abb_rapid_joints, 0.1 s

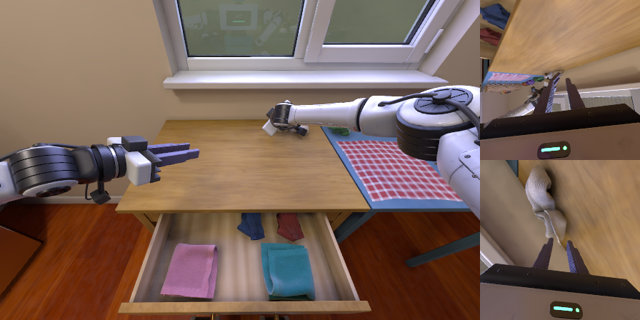R joints 95 11 -125 56 -128 39 -147, 793 -149 885, 80 -7 -59, -41 65 -64, 35. L joints 72 75 -80 135 47 -32 41, 491 138 985, 68 -57 -45, 64 77 -2, 30. Torso joints 318. Base. Head 0 45. Camera 151 0 1289, 71 0 -71, 0 -100 0
T_ROB_R: MoveAbsJ [94.7,11.4,-124.6,56.3,-127.9,38.9,-147.1], vmax, fine, tool0;
T_ROB_R: g_MoveTo 34.9;
T_ROB_L: MoveAbsJ [72.2,74.7,-79.8,134.8,46.6,-31.6,41.3], vmax, fine, tool0;
T_ROB_L: g_MoveTo 30.0;
Set_torso [317.6];
Set_base [0.0,0.0,0.0];
Set_head [0.0,45.0];

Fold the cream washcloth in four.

T_ROB_R: MoveAbsJ [94.0,10.8,-124.9,55.0,-128.4,38.3,-147.3], vmax, fine, tool0;
T_ROB_L: MoveAbsJ [71.0,74.6,-79.9,133.6,44.7,-28.5,41.0], vmax, fine, tool0;
Set_base [-0.1,0.0,0.0];
